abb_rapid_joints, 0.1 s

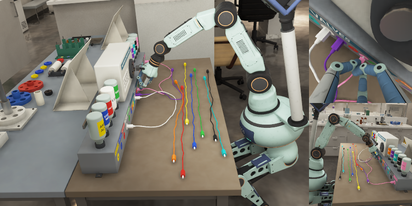R joints 28 8 102 20 26 60, 549 -246 61, 50 -19 -85, -20 -97 10, 5, tips 0 -7 145, -10 -6 126, -6 12 149. Torso joints 12. Base. Camera 819 1266 767, -19 -86 -47, -96 26 -9
MoveAbsJ [27.5,8.4,102.2,19.7,25.9,59.6], vmax, fine, tool0;
g_MoveTo 5.4;
Set_thumb [0.0,-6.9,145.0];
Set_index [-10.4,-5.6,126.4];
Set_middle [-6.1,11.8,148.7];
Set_torso [11.9];
Set_base [0.0,0.0,0.0];

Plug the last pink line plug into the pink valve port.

MoveAbsJ [27.5,8.5,102.1,19.7,25.9,59.6], vmax, fine, tool0;
g_MoveTo 9.9;
Set_thumb [0.0,-22.9,145.0];
Set_index [-10.5,-5.4,126.8];
Set_middle [-15.0,16.9,148.7];
Set_base [0.1,0.0,0.0];
